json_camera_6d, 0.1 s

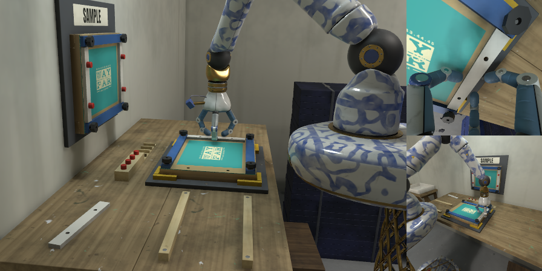R 39 6 1259, -2 95 30, 11 -29 95, 42, tips 0 -30 133, 24 14 132, -24 14 132. Base. Camera 384, 3 -96 -27
{"arm": {"position": [0.039, 0.006, 1.259], "rotation": [-0.994, -0.056, 0.097, 0.110, -0.293, 0.950], "gripper": 0.042, "thumb": [0.000, -0.030, 0.133], "index": [0.024, 0.014, 0.132], "middle": [-0.024, 0.014, 0.132]}, "base": [0.000, 0.000, 0.000]}

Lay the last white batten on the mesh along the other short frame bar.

{"arm": {"position": [0.031, -0.007, 1.239], "rotation": [-0.997, -0.044, 0.055, 0.066, -0.295, 0.953], "gripper": 0.043, "thumb": [0.000, -0.030, 0.133], "index": [0.025, 0.015, 0.133], "middle": [-0.025, 0.015, 0.132]}, "base": [0.000, 0.000, 0.000]}
